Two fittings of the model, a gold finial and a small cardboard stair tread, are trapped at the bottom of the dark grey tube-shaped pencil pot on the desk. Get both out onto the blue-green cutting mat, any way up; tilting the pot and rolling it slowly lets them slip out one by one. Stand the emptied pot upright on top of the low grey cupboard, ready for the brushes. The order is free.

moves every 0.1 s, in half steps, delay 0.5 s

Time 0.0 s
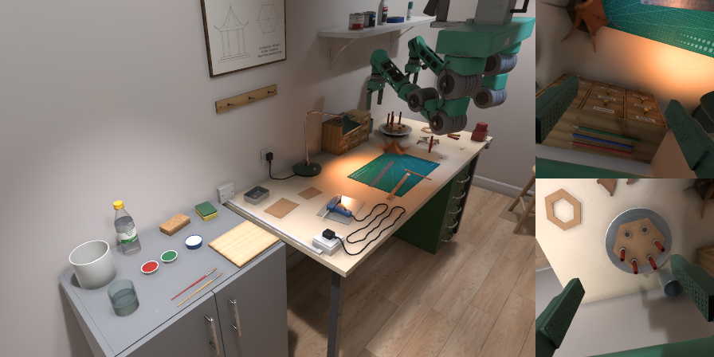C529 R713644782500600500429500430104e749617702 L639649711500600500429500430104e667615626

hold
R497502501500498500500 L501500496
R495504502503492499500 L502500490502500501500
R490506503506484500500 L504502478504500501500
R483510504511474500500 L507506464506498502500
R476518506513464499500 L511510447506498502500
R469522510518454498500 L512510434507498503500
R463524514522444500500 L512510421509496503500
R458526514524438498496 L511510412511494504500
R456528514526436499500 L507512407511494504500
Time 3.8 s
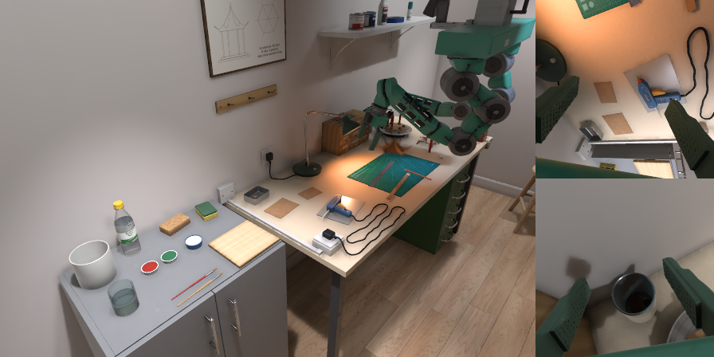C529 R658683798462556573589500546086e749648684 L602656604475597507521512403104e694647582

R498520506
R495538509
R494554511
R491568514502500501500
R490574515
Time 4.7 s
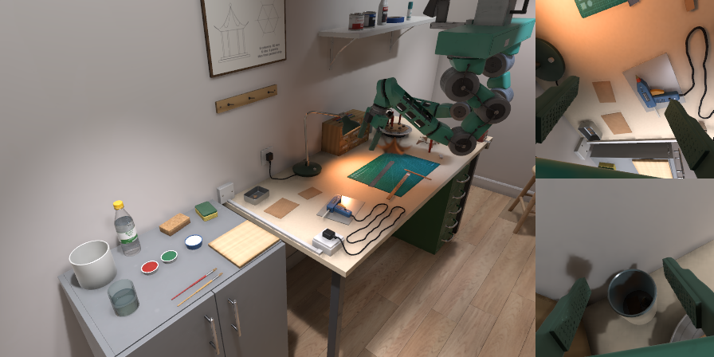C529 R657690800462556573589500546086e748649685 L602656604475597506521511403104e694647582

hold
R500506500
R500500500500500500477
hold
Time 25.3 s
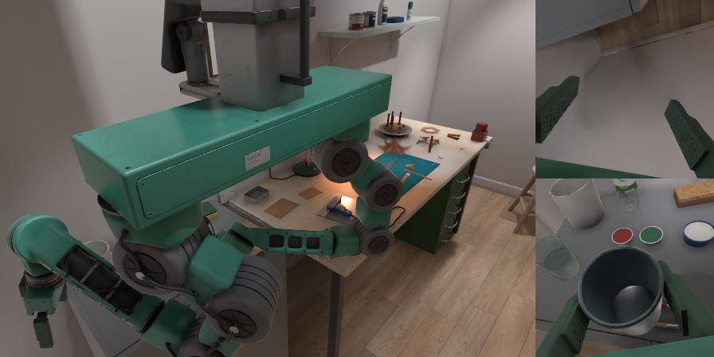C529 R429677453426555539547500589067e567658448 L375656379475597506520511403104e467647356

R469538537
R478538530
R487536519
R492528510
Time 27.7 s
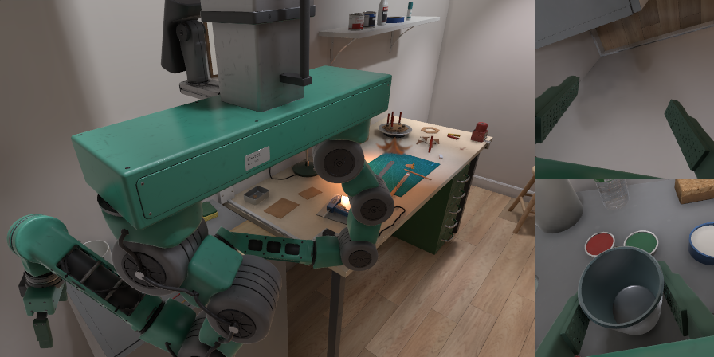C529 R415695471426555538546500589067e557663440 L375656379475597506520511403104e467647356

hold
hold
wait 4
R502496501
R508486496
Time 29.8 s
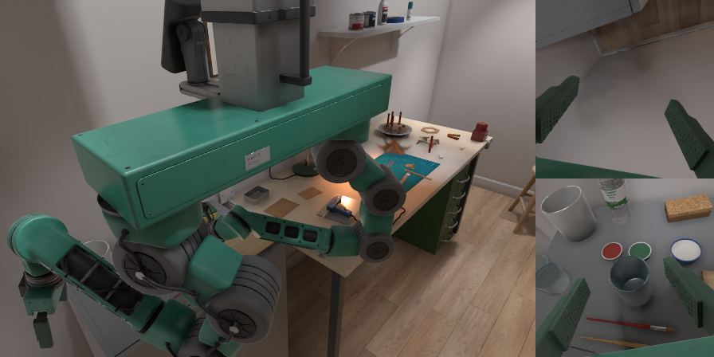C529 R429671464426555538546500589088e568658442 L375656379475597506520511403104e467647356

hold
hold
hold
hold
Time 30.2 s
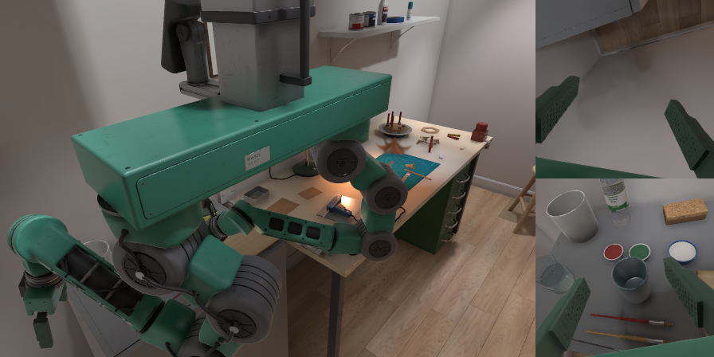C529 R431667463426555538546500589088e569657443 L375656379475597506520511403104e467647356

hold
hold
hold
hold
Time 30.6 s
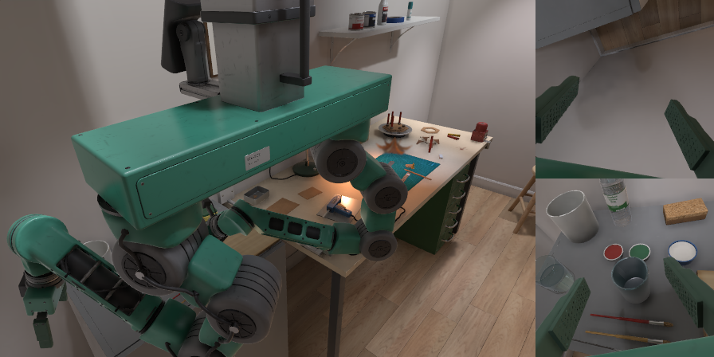C529 R431667463426555538546500589088e569657443 L375656379475597506520511403104e467647356

hold
hold
hold
hold
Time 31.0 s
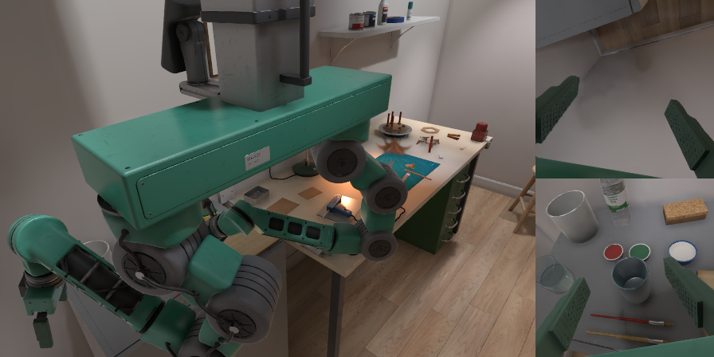C529 R431667463426555538546500589088e569657443 L375656379475597506520511403104e467647356

done
